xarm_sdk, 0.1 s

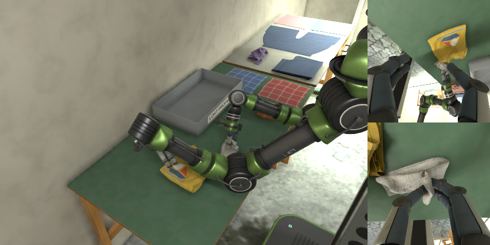R 505 14 59, 2 -11 -99, 23 -97 11, 0, tips 0 -6 147, 12 8 147, -12 7 148. L 563 404 266, -20 -31 -93, 83 -56 1, 75, tips 0 46 145, 12 -46 147, -12 -45 146. Base. Camera 53 947 1004, 49 -61 -62, -80 -59 -4
right.set_servo_cartesian([504.9, 14.2, 59.0, 173.7, 0.2, 13.1])
right.set_gripper_position(0)
right.move_thumb(0.0, -6.3, 147.0)
right.move_index(11.5, 7.9, 147.5)
right.move_middle(-11.5, 7.4, 148.2)
left.set_servo_cartesian([562.9, 404.1, 265.6, 179.7, 21.4, 55.9])
left.set_gripper_position(504)
left.move_thumb(0.0, 46.3, 145.3)
left.move_index(11.5, -45.7, 146.8)
left.move_middle(-11.5, -45.4, 146.5)
base.move(0.0, 0.0, 0.0)

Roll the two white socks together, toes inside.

right.set_servo_cartesian([504.5, 16.2, 58.6, 172.1, 0.0, 12.9])
right.move_thumb(0.0, 9.6, 139.6)
right.move_index(11.5, -3.7, 142.5)
right.move_middle(-11.5, -5.3, 142.7)
left.set_servo_cartesian([562.8, 404.0, 265.6, 179.8, 21.4, 56.0])
left.set_gripper_position(506)
left.move_thumb(0.0, 46.6, 145.1)
left.move_index(11.5, -45.4, 147.0)
left.move_middle(-11.5, -45.7, 146.1)
base.move(-0.2, -0.1, 0.0)
